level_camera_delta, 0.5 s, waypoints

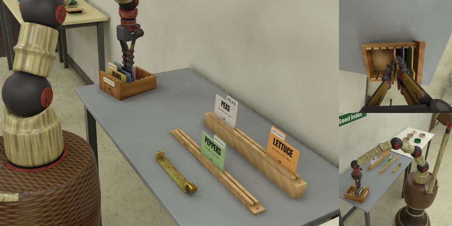R -149 654 1619, 1 100 -1, -74 0 -68, 2. Base. Camera 775, 2 48 88, 100 -4 0

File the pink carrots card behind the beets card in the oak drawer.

R500503500500500500515 B500500500
